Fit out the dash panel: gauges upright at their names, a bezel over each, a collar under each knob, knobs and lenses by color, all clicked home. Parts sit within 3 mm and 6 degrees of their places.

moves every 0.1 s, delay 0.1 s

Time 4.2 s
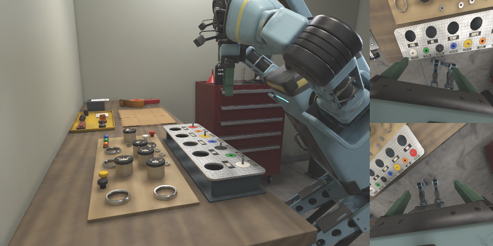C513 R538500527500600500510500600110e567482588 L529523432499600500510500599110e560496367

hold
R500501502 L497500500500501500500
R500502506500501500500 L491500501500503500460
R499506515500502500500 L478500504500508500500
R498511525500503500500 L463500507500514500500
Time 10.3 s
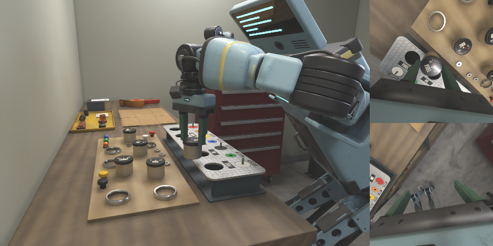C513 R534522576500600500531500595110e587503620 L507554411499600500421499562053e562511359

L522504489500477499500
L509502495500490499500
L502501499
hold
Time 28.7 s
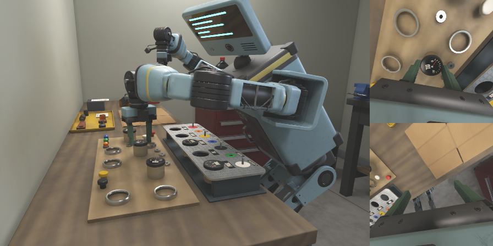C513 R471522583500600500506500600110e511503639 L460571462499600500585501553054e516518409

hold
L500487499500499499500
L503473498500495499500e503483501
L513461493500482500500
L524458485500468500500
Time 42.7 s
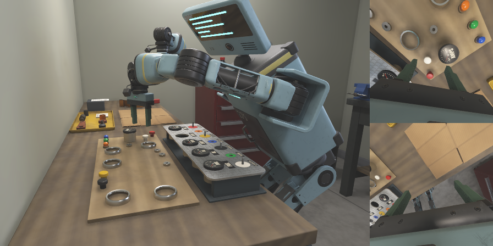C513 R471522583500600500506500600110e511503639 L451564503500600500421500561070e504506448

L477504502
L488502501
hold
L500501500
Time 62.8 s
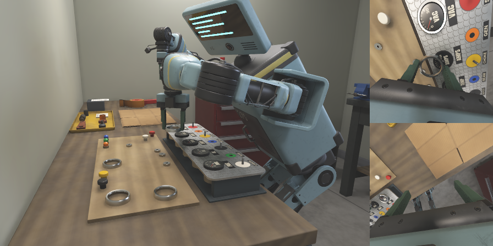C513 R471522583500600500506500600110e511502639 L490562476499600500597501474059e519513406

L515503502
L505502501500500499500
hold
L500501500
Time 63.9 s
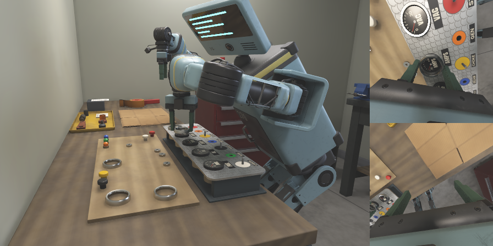C513 R471522583500600500506500600110e511503639 L496563477500600500597500475059e520513405

L500507500
L500507500
L500507500
L500508500
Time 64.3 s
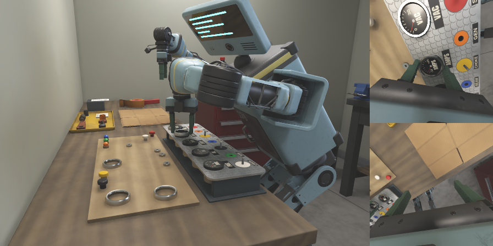C513 R471522583500600500506500600110e511503639 L496566477499600500597501475059e520514404

L500510500
L500515500
L500516500
hold
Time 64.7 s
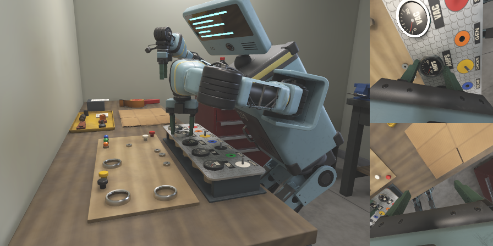C513 R472522583500600500506500600110e511503639 L496567477498600500597502475059e520516404

hold
L500507500
L500503500
L500501500
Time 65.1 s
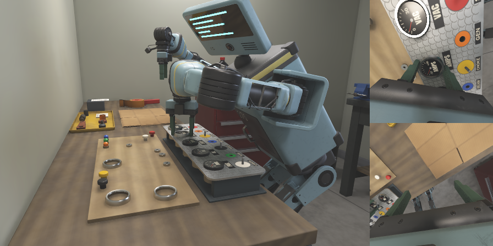C513 R471522583500600500506500600110e511503639 L496568477499600500597501475059e520516404

L500501500500500500510
L500501500500500500507
hold
hold
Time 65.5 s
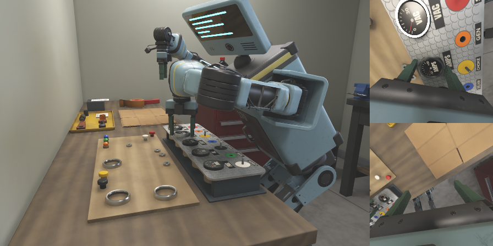C513 R471522583500600500506500600110e511503639 L496568477499600500597501475067e520516404

L500499500
L500493500
L500486500
L500489500
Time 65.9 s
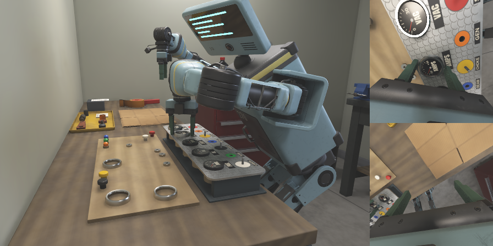C513 R471522583500600500506500600110e511503639 L496567477499600500597501475066e520515404

L500495500
hold
hold
L500500500500500500479
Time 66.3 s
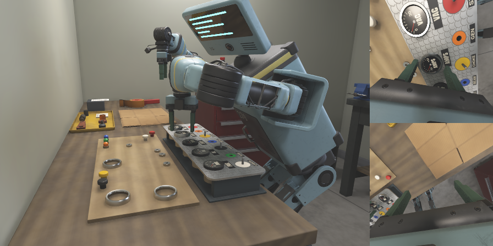C513 R471522583500600500506500600110e511503639 L496563477499600500597501475066e520514404

hold
hold
hold
L500501500
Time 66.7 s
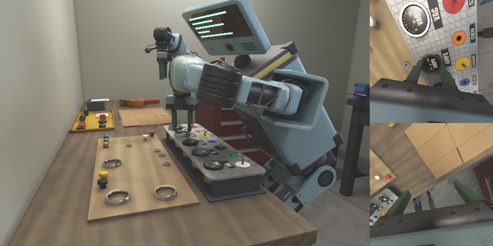C513 R471522583500600500506500600110e511503639 L496563477499600500597501475045e520514404

L500505500e501498499
L500510500e500502499
L500511500e499507499
L500515500e499507499
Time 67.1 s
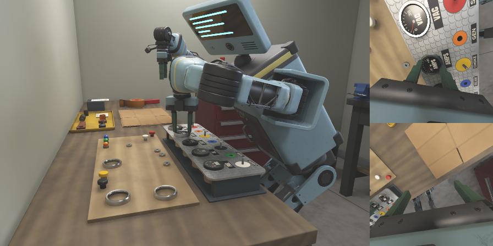C513 R472522583500600500506500600110e511502639 L496564477498600500597502475045e520514404

L500517499
L499517500
hold
hold
hold
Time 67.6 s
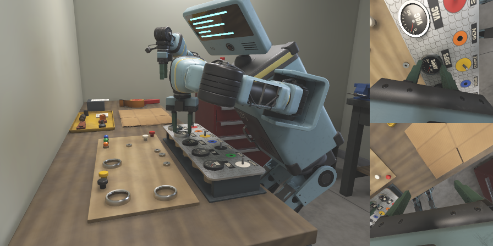C513 R472522583500600500506500600110e511503639 L496565477499600500597501475045e520514404

L500509500
L499502499
L497496498
L493492495501500500530
L481494487
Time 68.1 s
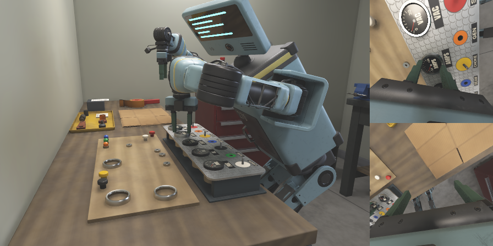C513 R471522583500600500506500600110e511503639 L495564477499600500597501475046e520513404

L468498478
L458500471e504504494
L453500468e502502497
L451501467500500501500e499504500
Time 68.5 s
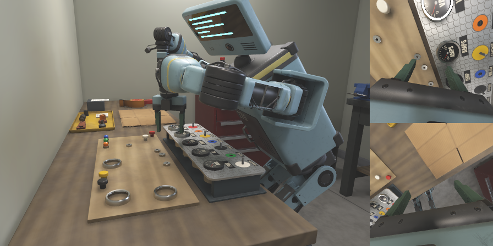C513 R471522583500600500506500600110e511503639 L483563468500600501597500475075e522515402

L451503467e496506503
L451507466e493506507
L451510467e489506512
L451512468500500501500e488506515
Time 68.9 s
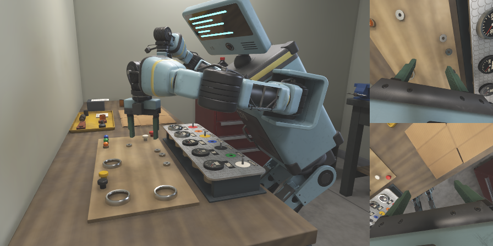C513 R471522583500600500506500600110e511502639 L461564453500600501597500475075e520517403

L455512470
L466512477
L478512486
L489508494
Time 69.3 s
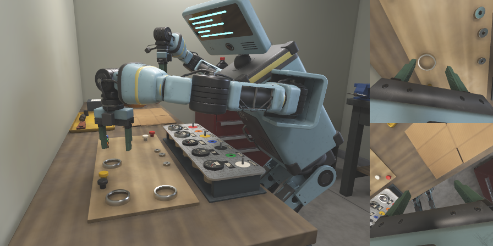C513 R471522583500600500506500600110e511502639 L443570440500600501597500475075e514520411

L497504499
L500502501
hold
L500501500
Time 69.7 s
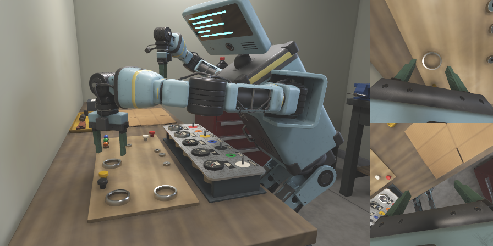C513 R471522583500600500506500600110e511502639 L441572438499600500597501475075e513522412

hold
hold
hold
L500507500
L501515499
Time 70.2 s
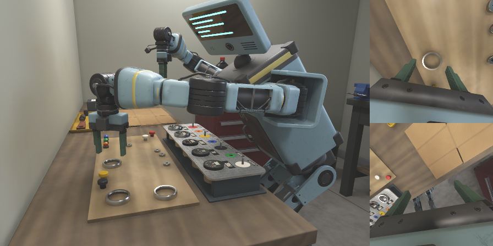C513 R471522583500600500506500600110e511502639 L441573438499600500597501475075e513522412

L501519499
L500517499
L500512500
L500505500
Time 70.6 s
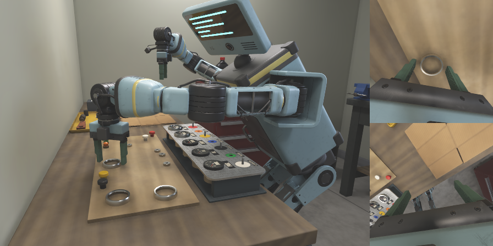C513 R471522583500600500506500600110e511502639 L441580438499600500597501475075e513525411

hold
hold
L500500500500500499472
hold
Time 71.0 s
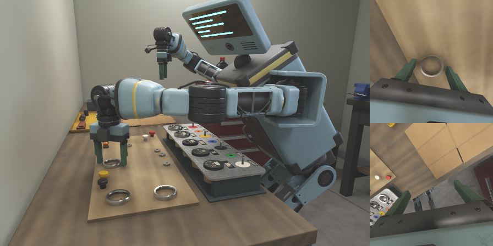C513 R471522583500600500506500600110e511502639 L441580438499600500597501475074e513526411

hold
hold
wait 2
L502488500
L506473499e503484496
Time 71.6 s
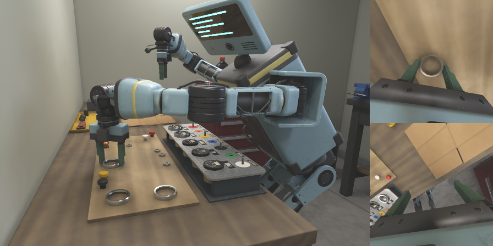C513 R471522583500600500506500600110e511502639 L441580438500600500597500475059e513526412

L520461497e513478483
L537457496e523479471
L551466493500500500500e533484463
L559480492
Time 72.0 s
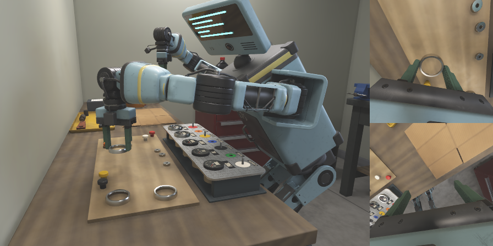C513 R471522583500600500506500600110e511502639 L449565437499600500597501475059e519518405

L562492492
L563499492
L563503492e543504470
L562504492e544503474
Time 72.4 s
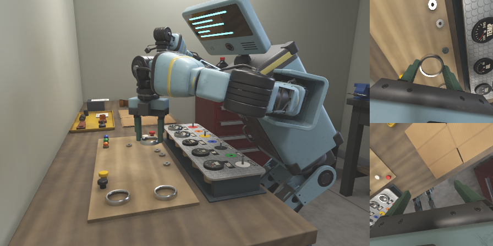C513 R471522583500600500506500600110e511503639 L479560433498600500597502475059e542518385

L562505492e545507477
L560505493e545506481
L546504494e535504488
L531504496e523506493
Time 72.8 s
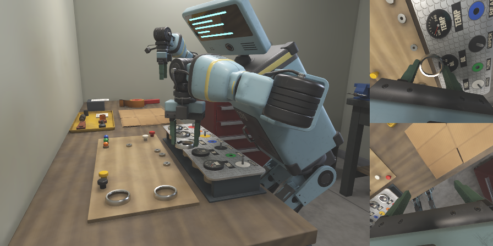C513 R471522583500600500506500600110e511503639 L502562430498600500597502475059e557520377

L515504498e512503497
L504502500500500499500e503500499
L501501500
hold
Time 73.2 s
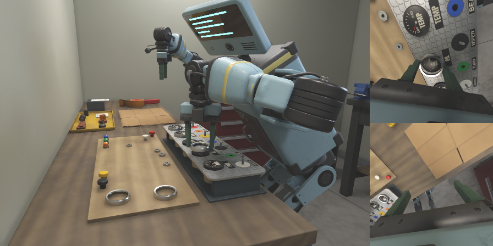C513 R471522583500600500506500600110e511503639 L510563429499600500597501475059e564521375

hold
hold
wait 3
L500502500
L501505499
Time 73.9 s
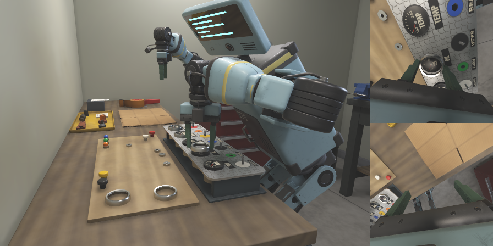C513 R471522583500600500506500600110e511503639 L511563429500600500597500475059e564521375

L501507499
L500507500500500501500
L500507500
L500508500
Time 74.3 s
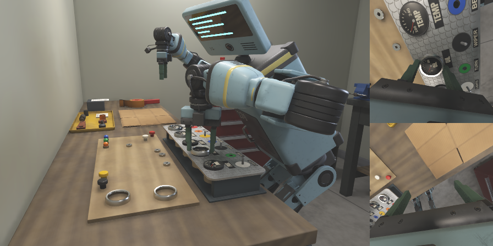C513 R471522583500600500506500600110e511503639 L511566429499600500597501475059e565522375

L500510500
L500515500
L500515500
L500513500
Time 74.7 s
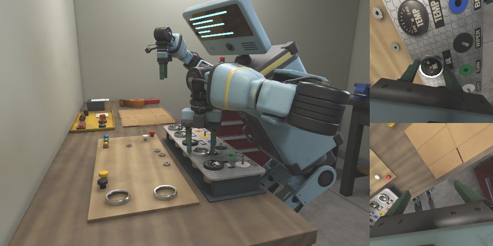C513 R472522583500600500506500600110e511503639 L511568429499600500597501475059e565523375

hold
L499512500
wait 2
L500507500
L500503500
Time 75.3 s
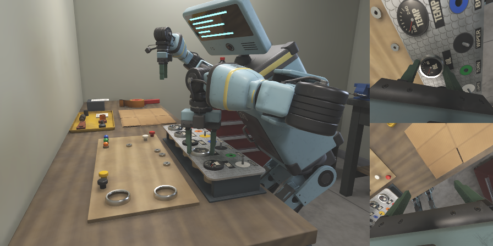C513 R472522583500600500506500600110e511503639 L511568429499600500597501475059e564523375

L500501500
L499500500
L499499500
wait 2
L499499500500500500510
hold
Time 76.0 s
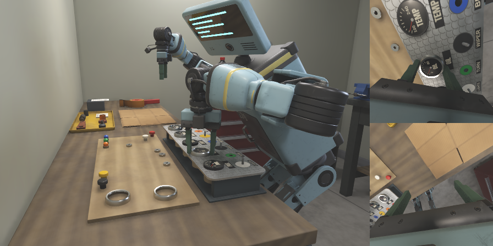C513 R471522583500600500506500600110e511503639 L511568429499600500597501475059e565523375

hold
hold
L501497500
L501491500
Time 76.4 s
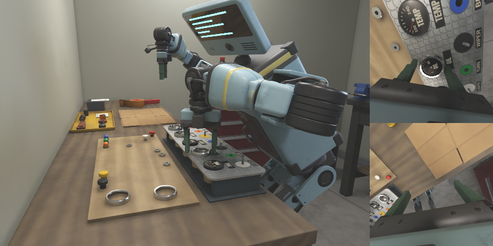C513 R471522583500600500506500600110e511503639 L511567429499600500597501475069e564523375

L498488500
L495490499
L484494494500500500506
L466497487500499500500
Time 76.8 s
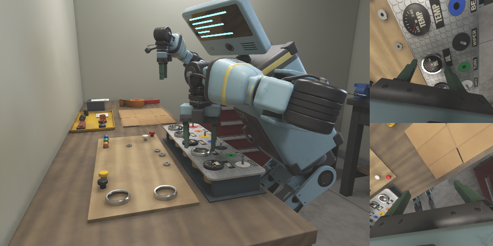C513 R471522583500600500506500600110e511503639 L510563429499600500597501475069e563522375

L451499482500498500500e474496509
L444501480500498500500e471494511
L442503479500498501500
L442507479500498501500
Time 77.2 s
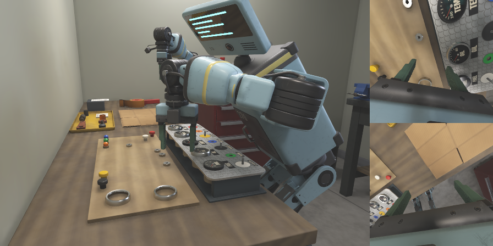C513 R471522583500600500506500600110e511503639 L491563422500600500597500477075e553520379

L450511482500498501500
L464514487
L479512492499499501500
L491508497
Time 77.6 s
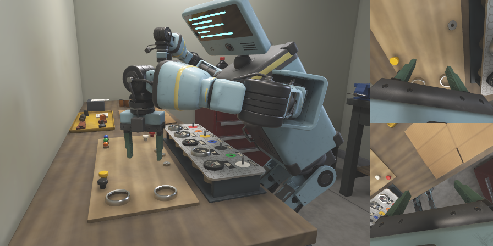C513 R471522583500600500506500600110e511503639 L470567414500600501598500479075e541522385

L498505499
hold
hold
hold
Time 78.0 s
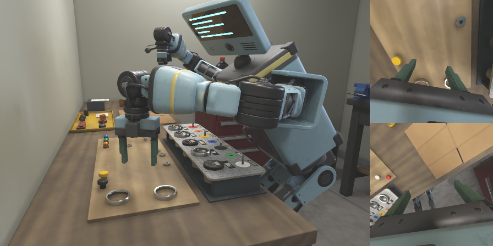C513 R471522583500600500506500600110e511503639 L468569413499600500598501480075e539522386

B499501499
B496506498
B492512496
B488518493
B485523490
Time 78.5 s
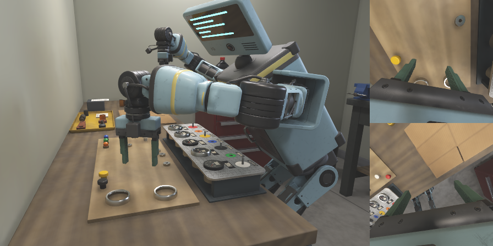C513 R473522582500600500507500600110e514503637 L469569412499600500598501479075e540522384

B482528489
L500500500 B479532488
B478534487
B477535486
